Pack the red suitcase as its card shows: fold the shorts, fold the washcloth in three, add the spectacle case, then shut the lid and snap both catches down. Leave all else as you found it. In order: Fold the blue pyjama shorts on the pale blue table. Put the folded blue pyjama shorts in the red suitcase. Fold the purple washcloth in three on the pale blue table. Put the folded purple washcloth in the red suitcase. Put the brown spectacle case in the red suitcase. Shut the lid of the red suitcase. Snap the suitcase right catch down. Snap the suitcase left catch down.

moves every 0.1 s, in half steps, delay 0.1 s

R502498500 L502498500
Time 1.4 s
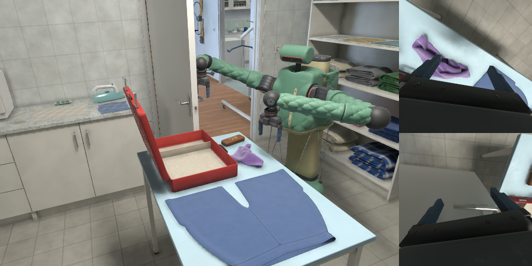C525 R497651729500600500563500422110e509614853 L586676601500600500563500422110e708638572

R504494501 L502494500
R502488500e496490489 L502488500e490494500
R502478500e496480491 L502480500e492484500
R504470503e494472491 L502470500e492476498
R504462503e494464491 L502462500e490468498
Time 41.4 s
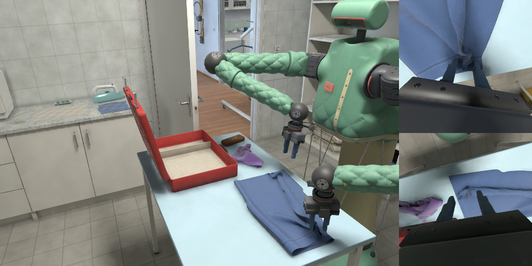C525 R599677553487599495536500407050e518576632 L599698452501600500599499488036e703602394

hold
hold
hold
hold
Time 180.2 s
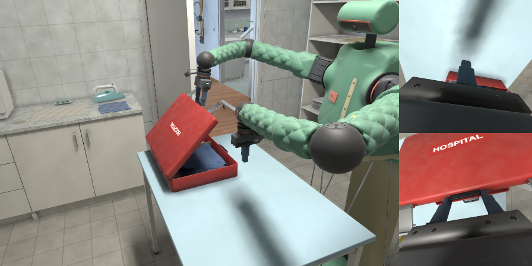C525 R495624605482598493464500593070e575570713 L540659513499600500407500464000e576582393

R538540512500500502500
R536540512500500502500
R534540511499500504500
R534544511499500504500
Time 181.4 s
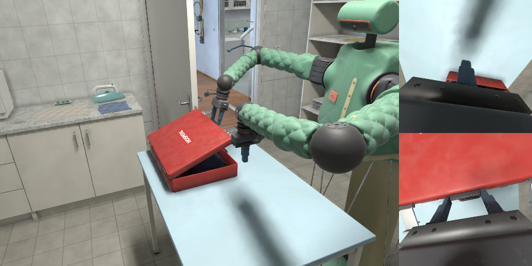C525 R514655612473596489464500593070e593584725 L540659513500600500407500464000e576582393

R521548506499500504500
R519548506500500502500
R517548506500500502500
R516542503500500502500
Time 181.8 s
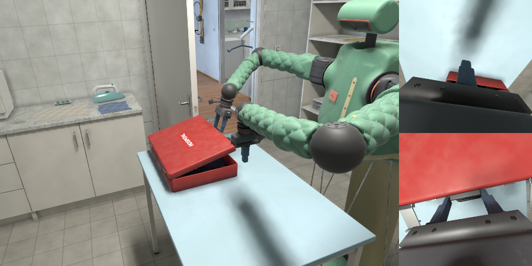C525 R518666613470595488464500593070e596587726 L540659512500600500407500464000e576582393

R512536502500500502500
R510524502
R508514502500500500500
hold
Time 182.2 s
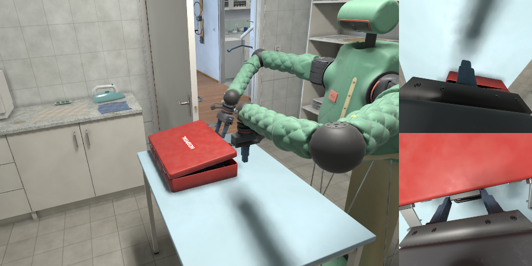C525 R519674614468594488464500593070e597589727 L540659512500600500407500464000e576582393

hold
R504494499
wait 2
R502496498500500502500
R502498498
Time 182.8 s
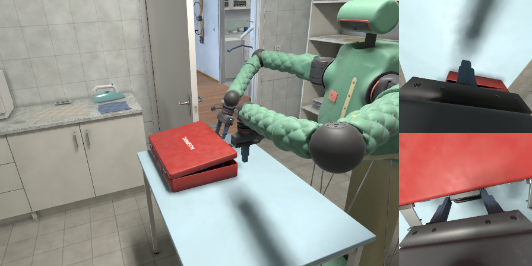C525 R519675614468594487464500593070e597589727 L540659513500600500407500464000e576582393

R502500498
R504502499
R504506499
R504506499
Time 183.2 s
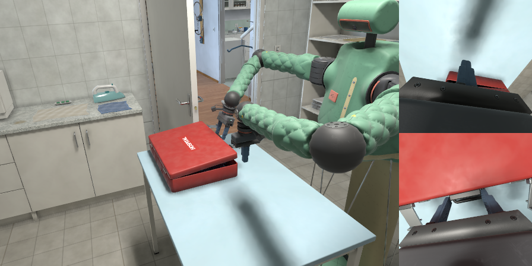C525 R520676614467593487464500593070e598590727 L540659513499600500407500464000e576582393

R504504499
R504504499
R504506499
R504506499
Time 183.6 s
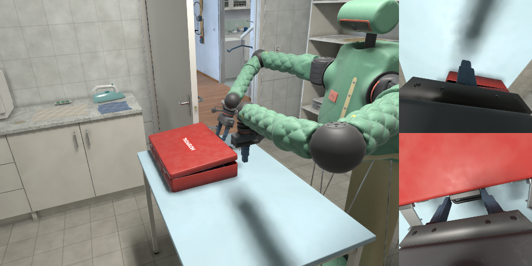C525 R520679614467593487464500593070e597590727 L540659513500600500407500464000e576582393

R504506499
R502506498
R502506498e483494494
R502504498
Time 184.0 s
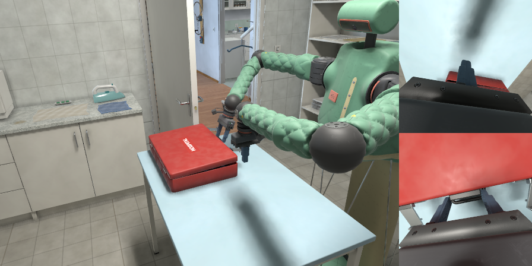C525 R520681614467593487464500593070e597591727 L540659513500600500407500464000e576582393

R502504498
R502506498
R502508498
R502506498
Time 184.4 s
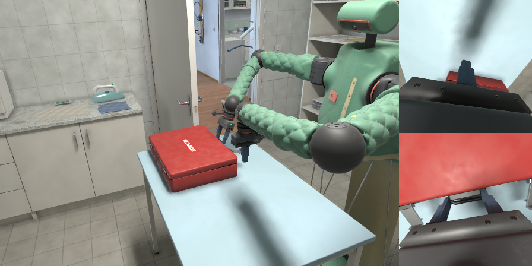C525 R520683614467593487464500593070e596590726 L540659513499600500407500464000e576582393

R502506498
R502504498
R502496498
hold
hold
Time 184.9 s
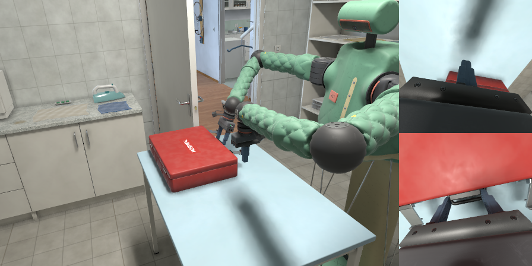C525 R520684614467593487464500593070e595591726 L540659512499600500407500464000e576582393

hold
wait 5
L502498500
L500498502
L496498507
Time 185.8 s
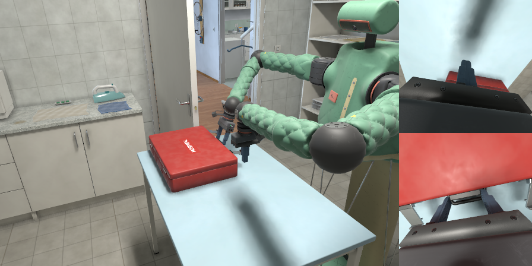C525 R520684614467594487464500593070e595591726 L540659513500600500407500464000e576582393

R502496498500500502512 L495498513
L492498517
R504496499500500500500 L490498520
R508490502 L479498530
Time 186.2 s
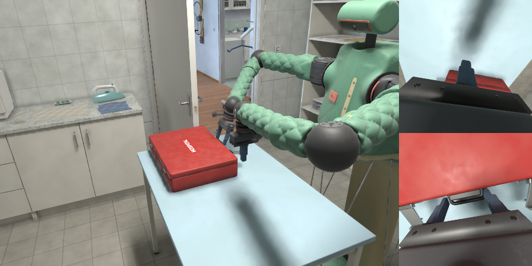C525 R520684614467593487464500593082e596591726 L538659515500600500407500464000e574583396

R513478505 L468500547
R521468508 L454500564e449506569
R522464511500500498493e521498508 L445502577500500500500e442506586
R520468514e517494506 L442502582e443510588
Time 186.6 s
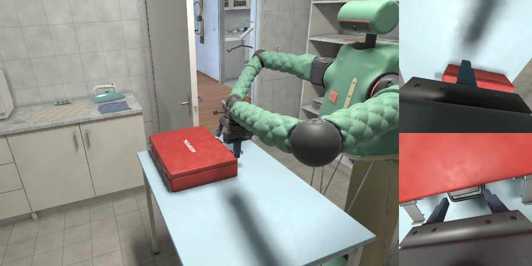C525 R523681615467593487464500593082e600591728 L531660525500600500407500464000e566583406

R514476513502500498483e511488504 L447502579e452512586
R509490516502500500500 L455506572e457516579
R502490521500500500490 L456504573e458516585
R498492528 L458504573e463516582
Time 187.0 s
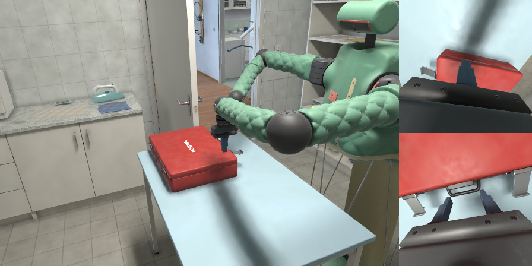C525 R525676619468594488464500593065e605590730 L519661542500600500407500464000e556584423

R497492534500500500489 L458504575e463518588
R496494538 L458506575e465520589
R492494539500500500490 L460506575e469514592
R492496541 L460508575
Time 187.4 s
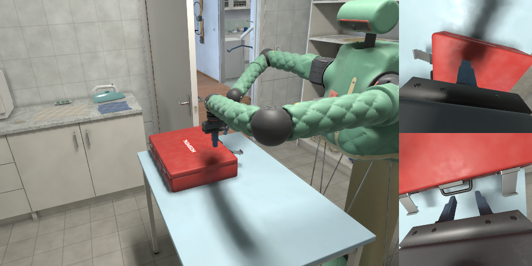C525 R524675626468594488464500593044e612590732 L509662559500600500407500464000e549587440

R490494541500500502490 L460508574
R491494543 L462510576
R489496543502500500490 L462510576e482520598
R488500551e518502504 L461512580e485520603
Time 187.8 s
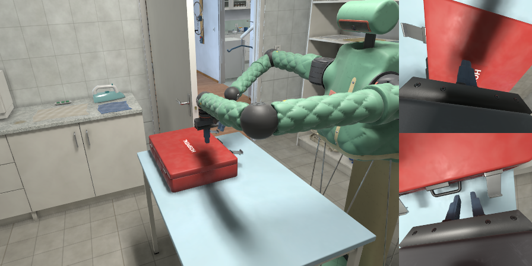C525 R522675635468594487464500593024e620591735 L501665573500600500407500464000e544590457

R487504554500500500493 L461516580e488526608
R486506556e518496504 L464520578e494528607
R490512549500500500495 L467526573e497534605
R489510534e496490499 L473526562e501530594
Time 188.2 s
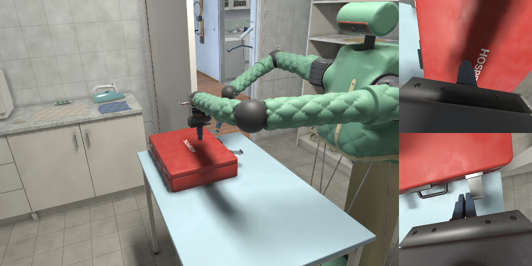C525 R518677647468594487464500593004e627593736 L491670593501600500407500464000e541593477

R497520516 L483536543
R496516501 L488528528
R499518496 L495528515
R501510496 L499514506
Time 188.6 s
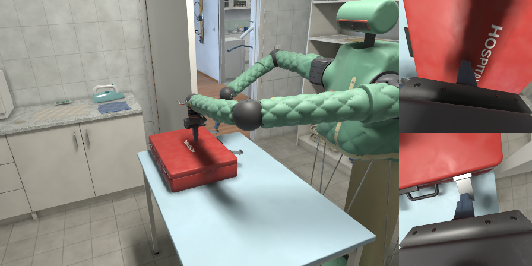C525 R516681652468594488464500593000e627592736 L486676604500600500407500464000e542598491

R502504498
hold
hold
hold
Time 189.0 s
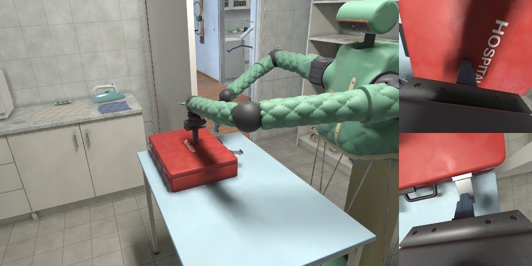C525 R516683652468594488464500593000e626592736 L486679605500600500407500464000e542600492

L502502498
L502506498
L502510498
L502510498
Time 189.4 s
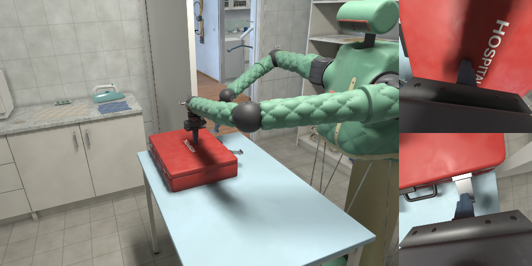C525 R516683652468594488464500593000e626592736 L486680605500600500407500464000e542600492

L502512498
L502516498
L502520498
L502522498
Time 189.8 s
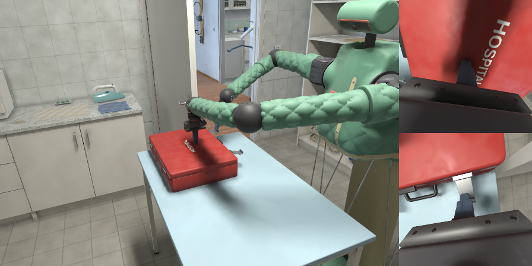C525 R516683652468594488464500593000e626592736 L486680605500600500407500464000e542601493

L502524498
hold
hold
R500498500
R498500500
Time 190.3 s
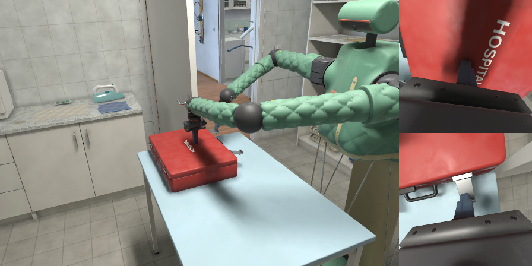C525 R516683652468594488464500593000e626592736 L486680605500600500407500464000e542601493

R498504498
R498508498
R498510498
R498512498
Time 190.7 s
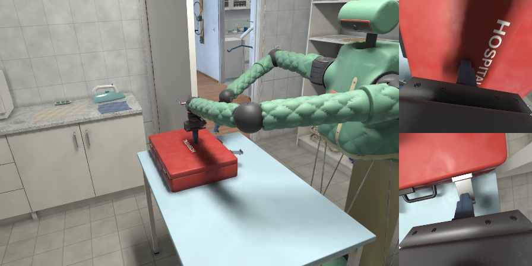C525 R515684652468594488464500593000e624592736 L486680605500600500407500464000e542602493

R500512498
R500512498
R496512497
R495512497
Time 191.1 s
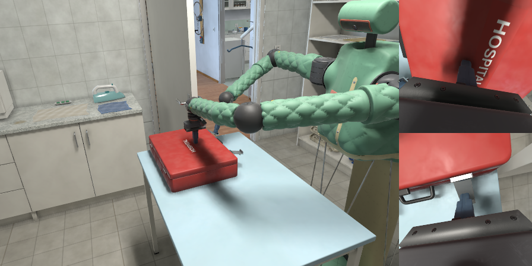C525 R515688652468594488464500593000e623592735 L486680605500600500407500464000e542602493

R493512496
R493512496
R493512496
R495510495
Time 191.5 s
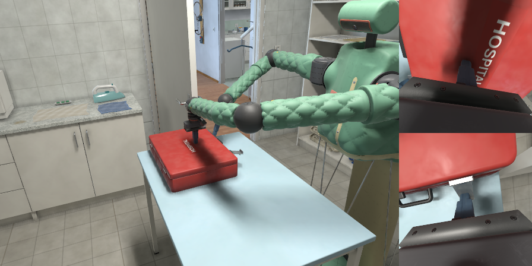C525 R513691651468594488464500593000e620592734 L486680605500600500407500464000e542602493

R495508495
R493506494
R495504497
R496502497
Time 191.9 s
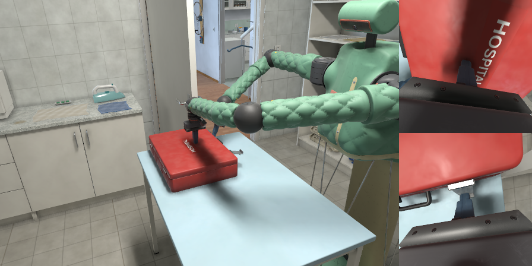C525 R512693651468594488464500593000e617592734 L486680605500600500407500464000e542602493

hold
hold
hold
hold
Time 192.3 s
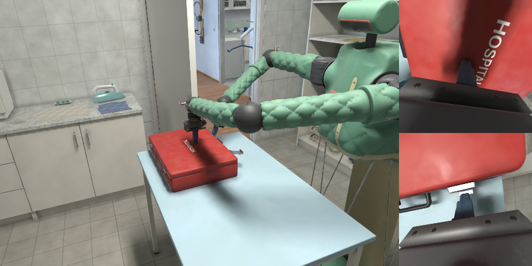C525 R511694650468594488464500593000e616592733 L486680605500600500407500464000e542602493

hold
R500498500
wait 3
R502500498
R500500498500500498500
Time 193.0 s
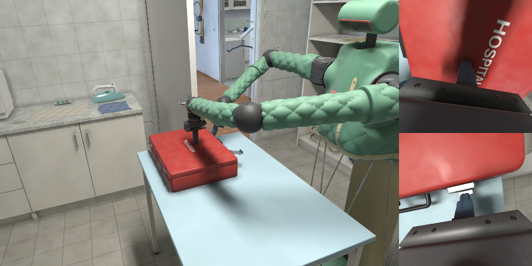C525 R511694651468594488464500593000e616592733 L486680605500600500407500464000e542602493

R501502496
R499502496
R496502497
R496500497
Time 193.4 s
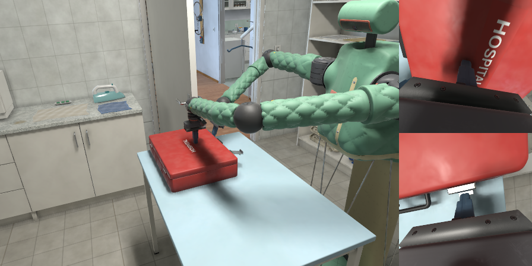C525 R510695650469594488464500593000e614592733 L486680605500600500407500464000e542602493

R497500495
R496500497
R495500497
R493500494
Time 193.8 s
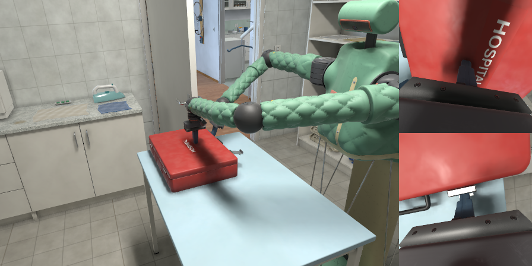C525 R510695650469594488464500593000e613592733 L486680605500600500407500464000e542602493

R491498494
R489496496
R487496495
R487498493 L504524499
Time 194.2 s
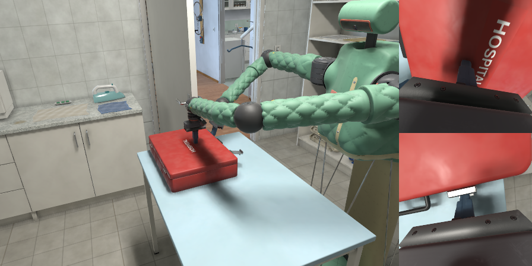C525 R509696650470595488464500593000e612592732 L486680605499600500407499464000e542602494

R489498494
R491496494
hold
hold
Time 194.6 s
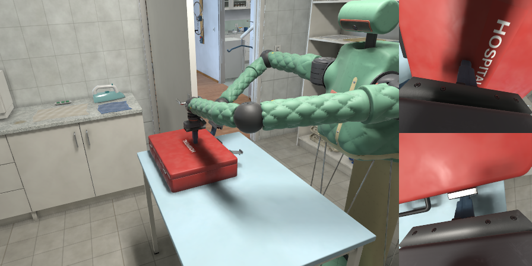C525 R508696649470595488464500593000e611592732 L485680605499600500407499464000e542602493

R498490498
R508482500499500506500
R520474502499500506500
R533464501499500506500
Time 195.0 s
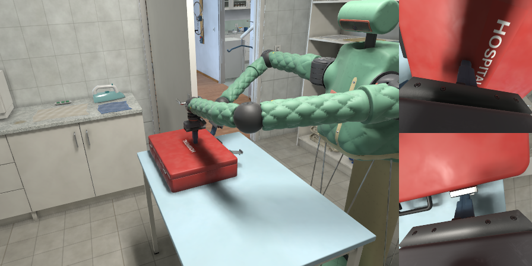C525 R509694649468594488464500593000e613592732 L485680605500600500407500464000e542601493

R540454486
R541450468
R541450449
R539456439
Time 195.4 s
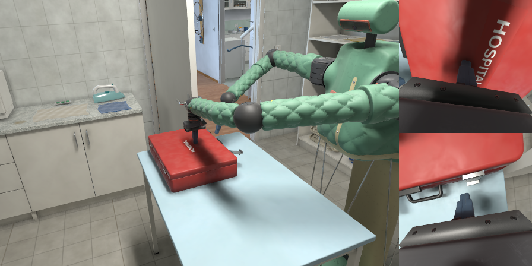C525 R516686647466593488464499593000e621592735 L485680605499600500407499464000e542601493

R534468435
R530476433
R530482435
R531484431
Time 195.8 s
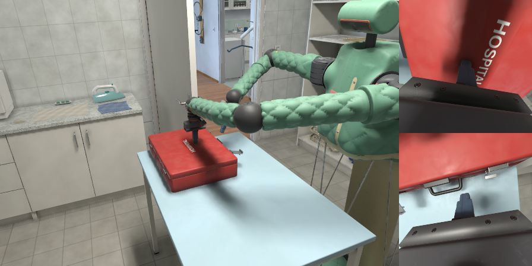C525 R524678632466593488464499593000e618591734 L485680605499600500407499464000e542601493

R529486428
R529488426e437494481
R529490426e433490478
R530490424e428492473
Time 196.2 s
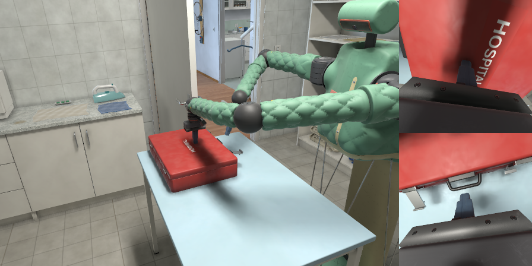C525 R531676617466593488464499593000e607591731 L485680605499600500407499464000e542601493

R531492427e430496471
R532494425
R531498421
R529504418
